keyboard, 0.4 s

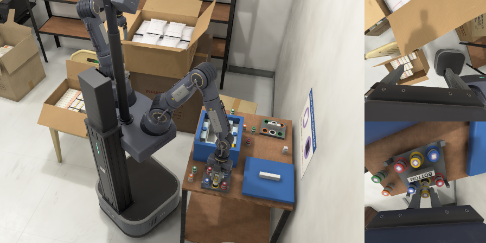R 191 1364 955, -10 97 -22, 91 0 -41, 22. L -358 1144 1859, 0 100 0, 71 0 -71, 110. Base. Camera 1436, 2 72 70, 100 -2 0

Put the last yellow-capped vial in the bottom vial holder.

R> f6 w1 x8
